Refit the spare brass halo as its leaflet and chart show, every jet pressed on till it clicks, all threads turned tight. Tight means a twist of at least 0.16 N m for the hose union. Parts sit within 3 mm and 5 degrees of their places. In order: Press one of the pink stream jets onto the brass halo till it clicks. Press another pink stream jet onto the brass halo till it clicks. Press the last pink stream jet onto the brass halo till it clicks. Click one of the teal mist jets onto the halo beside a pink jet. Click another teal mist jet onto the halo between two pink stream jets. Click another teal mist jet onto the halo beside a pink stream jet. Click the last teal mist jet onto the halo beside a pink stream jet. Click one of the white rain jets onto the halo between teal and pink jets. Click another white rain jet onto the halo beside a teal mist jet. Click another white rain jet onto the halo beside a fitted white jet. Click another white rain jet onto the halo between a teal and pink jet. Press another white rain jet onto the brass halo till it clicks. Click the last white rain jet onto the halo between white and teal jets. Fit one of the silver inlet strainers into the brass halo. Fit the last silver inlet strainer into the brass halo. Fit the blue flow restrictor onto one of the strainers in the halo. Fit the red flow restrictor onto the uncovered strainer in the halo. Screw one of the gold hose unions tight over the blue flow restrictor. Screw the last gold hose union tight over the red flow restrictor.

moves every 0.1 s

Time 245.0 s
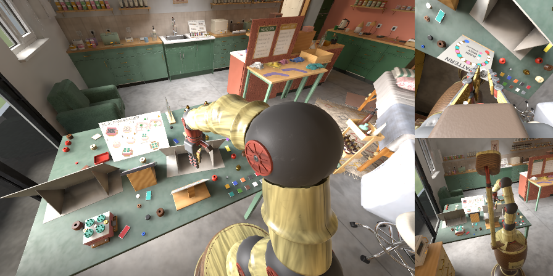C546 R485660356500600500561500579019e524536276

B481457514
B480454514
B478452515
B477450516
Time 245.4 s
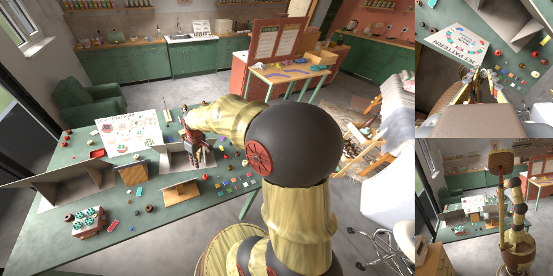C546 R485660356500600500561500579019e523536276

B477447517
B476445518
B475444518
B474443519
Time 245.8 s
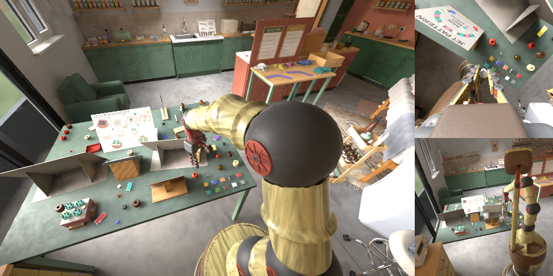C546 R485660356500600500561500579019e522536276

B474442519
B474440519
B474440519
B474440520
